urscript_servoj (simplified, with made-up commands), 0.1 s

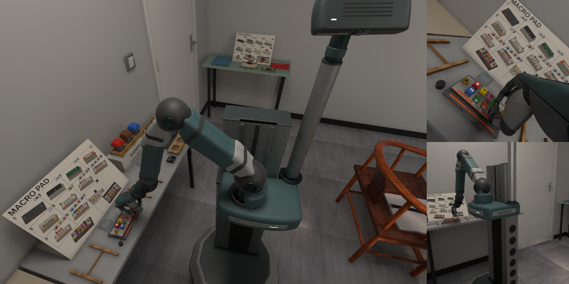R joints 86 40 123 -23 4, 107 -508 805, 5 -5 -100, 0 -100 5, 4, tips 18 33 107, 18 60 108, 7 45 64. Torso joints 617. Base. Camera 577 -42 1691, -75 -13 -65, -17 98 1
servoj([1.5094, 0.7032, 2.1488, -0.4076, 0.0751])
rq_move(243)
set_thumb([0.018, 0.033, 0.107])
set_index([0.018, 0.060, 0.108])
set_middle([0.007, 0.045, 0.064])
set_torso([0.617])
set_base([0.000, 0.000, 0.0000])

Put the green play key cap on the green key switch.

servoj([1.5118, 0.7028, 2.1488, -0.4072, 0.0741])
rq_move(254)
set_thumb([0.018, 0.039, 0.103])
set_index([0.019, 0.054, 0.105])
set_base([0.030, 0.000, -0.0143])
